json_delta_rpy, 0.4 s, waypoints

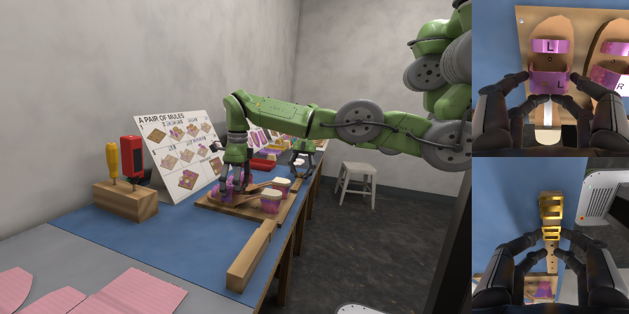R 437 -147 30, 0 28 -96, -100 0 0, 24, tips 18 -18 147, 18 22 147, -18 12 145, -18 -13 145. L 577 185 60, -2 0 -100, 1 -100 0, 64, tips 18 38 146, 18 -42 147, -18 -8 140, -18 9 141. Base. Camera 303 816 347, 39 -88 -26, -91 -41 4

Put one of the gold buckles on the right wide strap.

{"right": {"position": {"x": 6.0, "y": 8.8, "z": 12.4}, "rotation": {"roll": 0.1, "pitch": -0.3, "yaw": 0.3}, "grip": 0.06, "thumb": {"thumb_x": 0.0, "thumb_y": 20.5, "thumb_z": -8.4}, "index": {"index_x": 0.0, "index_y": -29.5, "index_z": -12.3}, "middle": {"middle_x": 0.0, "middle_y": -18.5, "middle_z": -8.8}, "ring": {"ring_x": 0.0, "ring_y": 18.3, "ring_z": -8.9}}, "left": {"position": {"x": -6.0, "y": 12.9, "z": 36.1}, "grip": 0.67, "thumb": {"thumb_x": 0.0, "thumb_y": 10.1, "thumb_z": 0.1}, "index": {"index_x": 0.0, "index_y": -9.3, "index_z": 0.2}, "middle": {"middle_x": 0.0, "middle_y": -35.9, "middle_z": 6.2}, "ring": {"ring_x": 0.0, "ring_y": 35.7, "ring_z": 5.9}}, "base": {"forward": 0.4, "left": -0.1, "turn_left": 0.0}}
